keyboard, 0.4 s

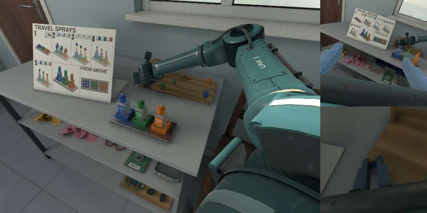R -78 389 658, -17 61 78, 98 0 21, 13. L -441 147 -56, 6 7 100, 100 -3 -6, 110. Base. Head -41 40. Camera 431, 0 64 77, 100 0 0

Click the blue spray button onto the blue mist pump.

R> a5 r49 s65 q11 x12
